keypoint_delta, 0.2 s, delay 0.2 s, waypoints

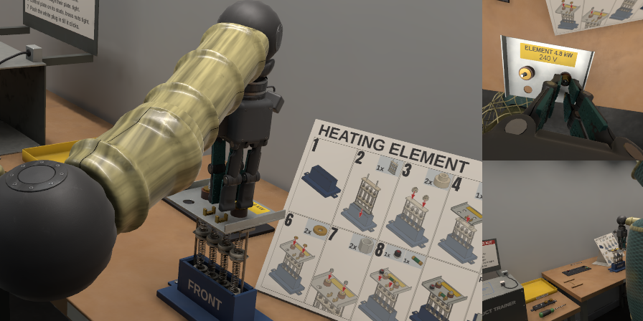R 26 431 1053, -2 100 1, 53 2 -85, 16. Camera 646, 3 34 94, 100 -9 0

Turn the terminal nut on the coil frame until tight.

R512501495483500473515500521
